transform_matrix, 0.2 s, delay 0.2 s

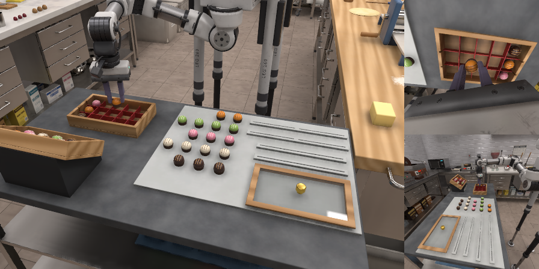R 676 -215 97, -2 0 -100, 44 -90 -1, 28. Base. Camera 1403 371 603, -75 -30 -59, -37 93 0
matrix: 0.900 0.435 -0.020 0.676 0.435 -0.900 -0.001 -0.215 -0.018 -0.007 -1.000 0.097; gripper: 0.028
base: 0.000 0.000 0.000

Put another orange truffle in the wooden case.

matrix: 0.994 0.109 -0.010 0.714 0.109 -0.994 -0.010 -0.284 -0.011 0.009 -1.000 0.083; gripper: 0.024
